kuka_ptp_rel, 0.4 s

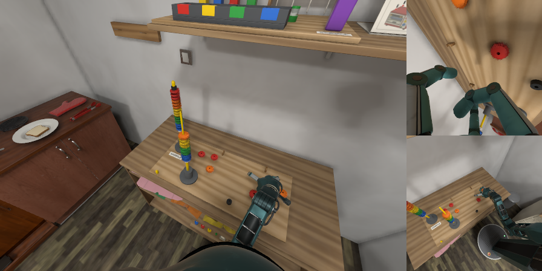R joints 14 3 109 -7 -48 -133, 559 -79 135, 59 22 -77, -61 75 -26, 64, tips 0 -44 144, -19 -11 99, -49 28 152. Torso joints 713. Base. Head 23 45. Camera 105 32 831, 65 28 -70, 40 -92 0

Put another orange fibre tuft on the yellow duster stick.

PTP_REL {A1 5.88, A2 5.62, A3 -15.91, A4 -10.24, A5 7.74, A6 12.27}
GRIP(64.3)
